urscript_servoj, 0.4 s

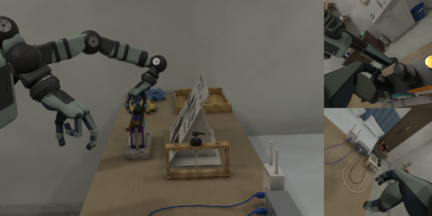R joints 162 62 35 115 68 -1 -34, 472 -362 307, -1 0 -100, 98 -19 -1, 55, tips 12 6 104, 20 73 105, 5 73 106, -8 34 56. L joints 111 36 -4 47 -43 -101 -138, 462 434 161, 1 -4 -100, 87 50 -1, 46, tips 13 -10 104, 19 -68 105, 5 -69 106, -8 -34 53. Torso joints 751. Base. Camera 760 -1199 603, -12 96 -26, 99 11 -5
servoj([2.8348, 1.0748, 0.6083, 2.0080, 1.1824, -0.0221, -0.6019]) # right
rq_move(82) # right
set_thumb([0.012, 0.006, 0.104]) # right
set_index([0.020, 0.073, 0.105]) # right
set_middle([0.005, 0.073, 0.106]) # right
set_ring([-0.008, 0.034, 0.056]) # right
servoj([1.9335, 0.6226, -0.0693, 0.8138, -0.7541, -1.7659, -2.4047]) # left
rq_move(109) # left
set_thumb([0.013, -0.010, 0.104]) # left
set_index([0.019, -0.068, 0.105]) # left
set_middle([0.005, -0.069, 0.106]) # left
set_ring([-0.008, -0.034, 0.053]) # left
set_torso([0.751])
set_base([0.000, 0.000, 0.0000])

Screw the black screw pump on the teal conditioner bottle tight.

rq_move(81) # right
set_thumb([0.012, 0.006, 0.105]) # right
set_middle([0.005, 0.072, 0.106]) # right
servoj([1.9869, 0.6117, -0.0881, 0.8372, -0.7568, -1.7924, -2.3771]) # left
rq_move(108) # left
set_thumb([0.013, -0.009, 0.105]) # left
set_middle([0.005, -0.069, 0.105]) # left
set_ring([-0.008, -0.034, 0.055]) # left
